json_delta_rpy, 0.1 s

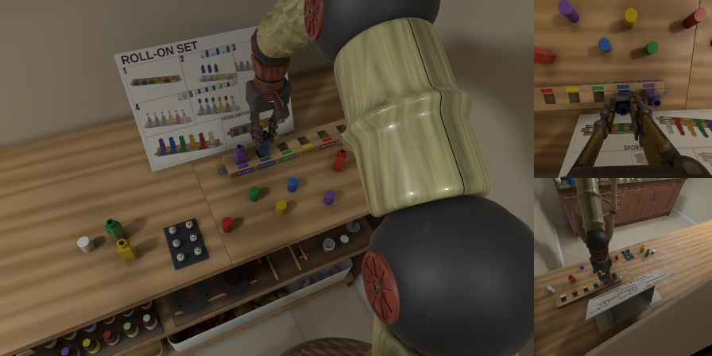R 606 344 91, -1 1 -100, -68 73 1, 25. Base. Camera 11 172 796, 55 14 -82, 33 -94 6

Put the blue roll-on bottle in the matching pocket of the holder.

{"arm": {"position": {"x": -0.3, "y": 0.9, "z": -3.2}, "grip": 0.12}}
